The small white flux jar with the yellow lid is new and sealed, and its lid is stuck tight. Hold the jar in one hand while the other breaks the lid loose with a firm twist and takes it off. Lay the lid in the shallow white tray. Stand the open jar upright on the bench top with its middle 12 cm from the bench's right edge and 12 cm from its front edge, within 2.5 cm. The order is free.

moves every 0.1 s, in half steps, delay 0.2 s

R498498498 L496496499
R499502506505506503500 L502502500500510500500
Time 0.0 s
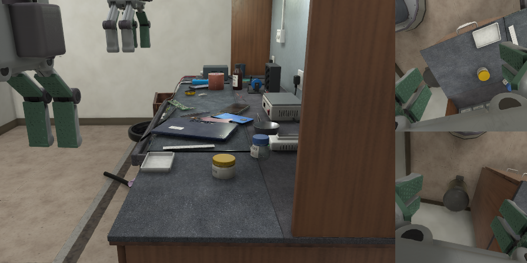C518 R461529315500600501511499599112e422484222 L464511428501600500512500599112e369476453

R499508520514514509500 L512510501500524500500
R502518537525524516500 L524522503500544500500
R505530552534534520500 L536530506500562500500
R508536563538538523500 L543538508500566498500e535464479
R508538574536536522500 L549544509500564498500
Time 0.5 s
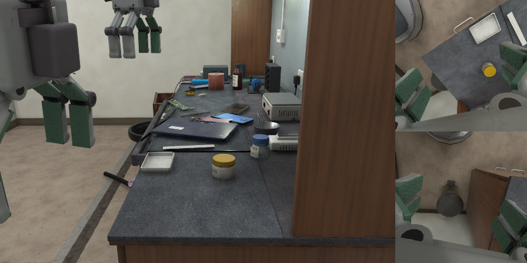C518 R462531320493599511522491597112e423489222 L468514429500600500530500595112e371473451

R507540577534534520500 L551544510500560498500
R509542580534534520500 L553548510500558498500
R509542578534534520500 L553548510500560498500
R509542580536536521500 L553550510500562498500
R512544583538536521500 L555552508498562498500
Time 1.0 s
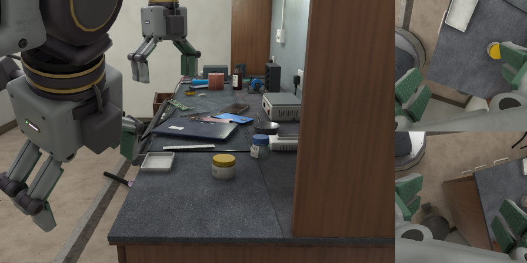C518 R465544342483585549559469574112e424505226 L484528432499600500582501557112e382466446

R512544585538536521500 L555554508500562498500
R512542581536536521500 L553552510500562498500
R512542581536536521472 L551552510500562498464e564516463
R514544583536538521500 L551556510500564498500e564526461
R515544586538538521500 L551560510500566498500e567536458
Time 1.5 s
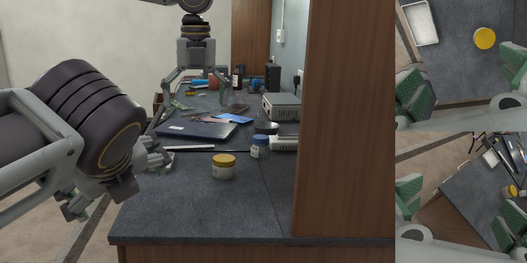C518 R469555362488563576584465542112e421524233 L498542434499600500600501506112e398468438

R517540578538538521500 L543558508498566498500
R515536569540540523500 L536552506498568498500
R512526554540542521500 L523542505500568498500
R509518541538542521500 L514532501500568498500e530524474
R506510528534536520500 L506522499500560498500e527506471
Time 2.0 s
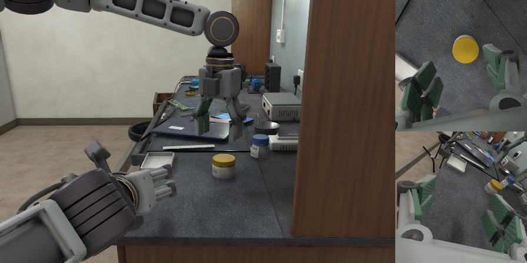C518 R475568386511529595598481495084e412544246 L512561437499600499581501441076e413477429

R504504519529528517500 L502514498500546498500e520502476
R502504509518518510500 L498506500500530498500e516504485
R499498504507508504500 L498498502500514498500
hold
hold
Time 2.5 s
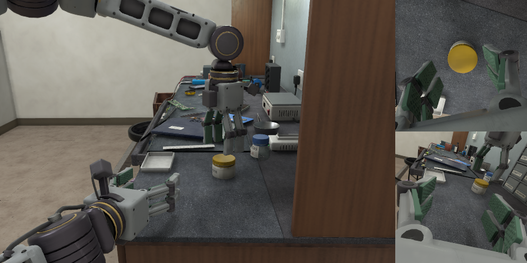C518 R477571392532509594595500468084e400558254 L514566438500600500548500412076e418478424

L497496497
hold
R497494497
R495492497 L495492497
R495490497 L493492496
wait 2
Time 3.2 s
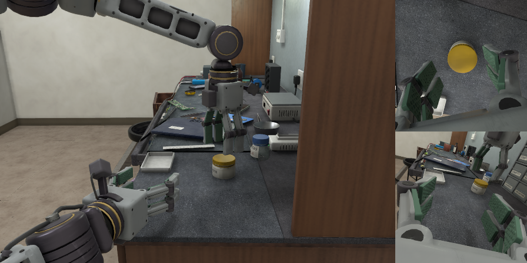C518 R476571392533509594595500467084e400558254 L514566437500600500547500412076e418478424

hold
L501510496e520512482
L503524495500500500492e532510466
L503526495e534504458
L500522498e530502460
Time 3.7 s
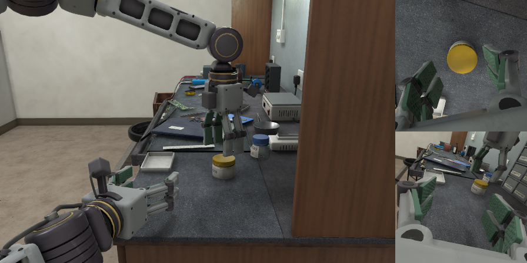C518 R476570392533509594595500467084e400558254 L514568437500600500548500412076e418478423

L496514499e523504470
L496506499e517506477
hold
hold
hold
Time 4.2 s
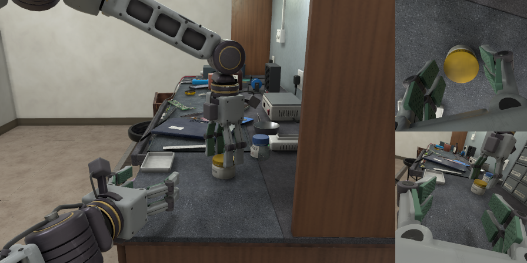C518 R476570392532509594595500467084e400558254 L515574437500600500548500412068e424476415

L496496499500500500460
L497496497500500500460
L497496497500500500460
L497494497502500500460
L496494499502500500490
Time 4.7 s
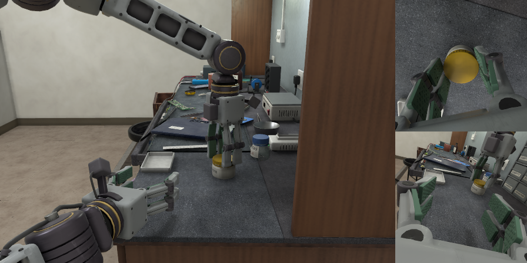C518 R476570392532509594595500467084e400558254 L515574437500600499548500412052e424476415

L496496499500500500490
L497496497500500500490
hold
hold
hold
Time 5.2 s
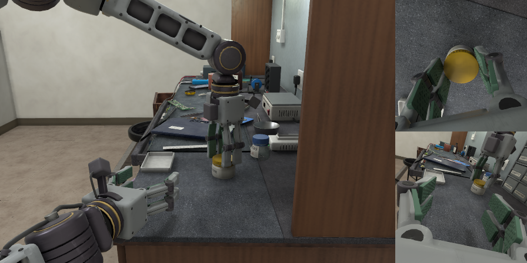C518 R476570392532509594595500467084e400558254 L515574437500600500548500412052e424476415

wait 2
L495482497
L491468494e487496513
L479454485e473482529
L463448473e461470536
L450448458e451468544
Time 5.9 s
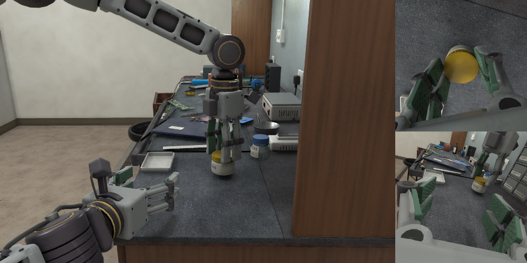C518 R476570392532509594595500467084e400558254 L514571436500600500547500412052e422474416

L442456448e445472545
L435464442e449468534
L430470437498500502500e454464522
L429476433
L430480431
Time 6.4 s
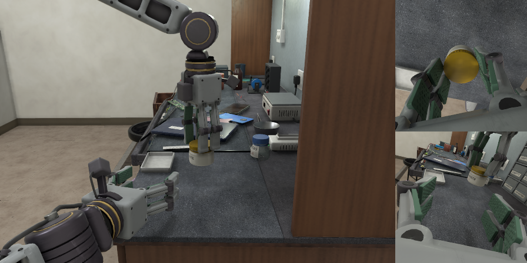C518 R476570392532509594595500467084e400558254 L499559424501600500547500412052e407463429

L435484426
L442488423e483472492
L452490423e495472485
L461492426e504478482
R498496498 L471494436e508484483
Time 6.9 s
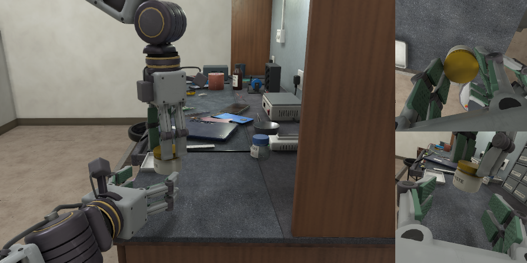C518 R476570392532509594595500467084e400558254 L482555404501600500547500412052e396454431

L479498450e512492484
L487496466
L490496479
L494496488
hold
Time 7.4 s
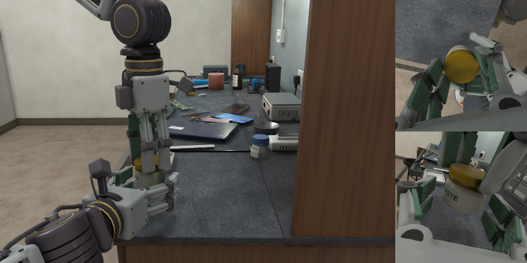C518 R476570392532509594595500467084e400558254 L477555390500600500547500412052e396449428

hold
L496496499
hold
R498496500500500500482
R500498500
R500498500500500500460
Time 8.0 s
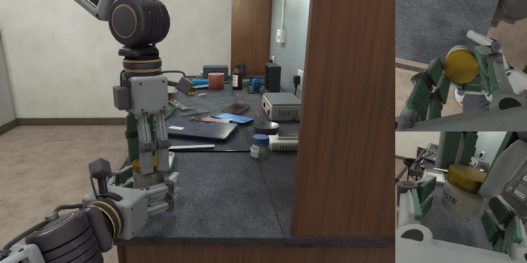C518 R476570391533509594595500467084e400558254 L476555390500600500547500412052e396449427

R498496500500500498460
R498494500500500498460
R498494500500500500490
R498494500500502500490
R498496498500502500490
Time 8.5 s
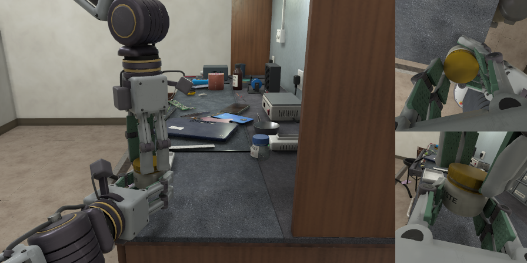C518 R477571392532509594595500468053e399559255 L476555390500600500547500412052e396449427

hold
hold
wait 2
L497496497500480500500e505514507
L497496497500458500500
L496496499500436502500
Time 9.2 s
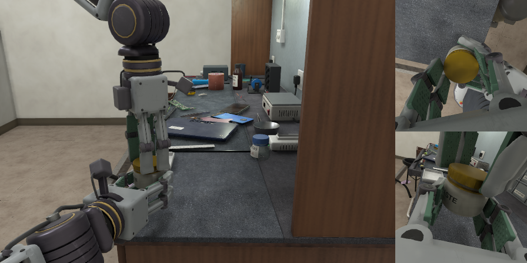C518 R477571392533509594594500467053e400558255 L476555390500600500547500412052e396449427

R498494500 L498496500500420500500
L498494498500414500500
L497494497500414500500e513478470
L497494497502412500500
L497496497502410500500e515474462
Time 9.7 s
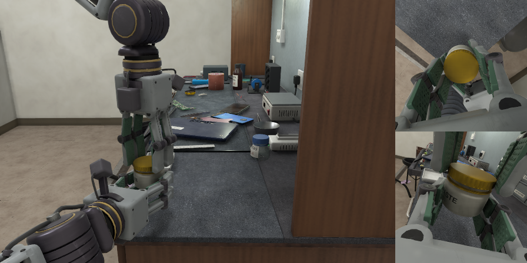C518 R477571392533509594594500467053e400558255 L476555390500600499590499456052e396447426

R498496500 L498496500500408500500e514474458
L498496500500410500500
L498496498500414500500e513480460
L497494497500418500500e513486470
L497494497502420500500e509498486
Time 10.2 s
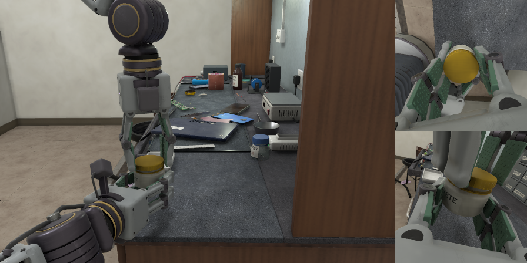C518 R477571392533509594594500467053e400558255 L476555390500600500592500539052e398438416

L498496500500420500500e509506498
L498496500500422500500e508508502
L498494500500422500500e508506500
L497496497500420500500e508506500
L497496497500422500500e508506500
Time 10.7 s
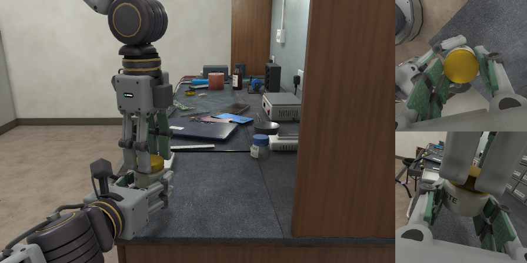C518 R477571392533509594594500467053e400558255 L476555390500600500540500592052e398436412

L498496498500422502500e508506502
L498496500500420502500e508508502
L498496498500420500500e506506501
L497496497500420500500e506506501
L496494499500422502500e506506501
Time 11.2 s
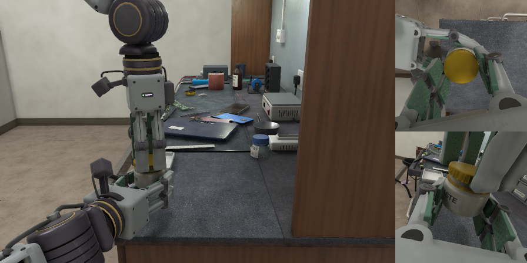C518 R477571392533509594594501467053e400558255 L476555390500600500466500594052e399436411

L496494499500420502500e508506502
L498494498500420500500e507506504
L498494498500420502500e506506501
L496494499500422502500e506508501
L497494497500422500500e503506503
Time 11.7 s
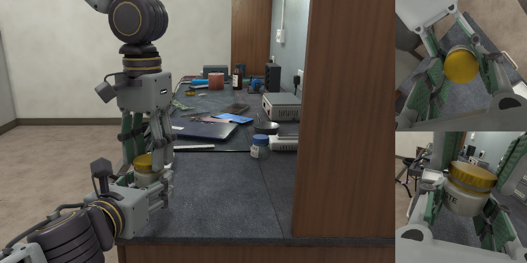C518 R477571392533509594594500467053e400558255 L476554390500600500414500552052e399436411

L497492497500422500500e505504503
L496492499500420502500e506506501
L498492500500420502500e506506501
L498494498500422502500e505506503
L497492497500432500500e505504503
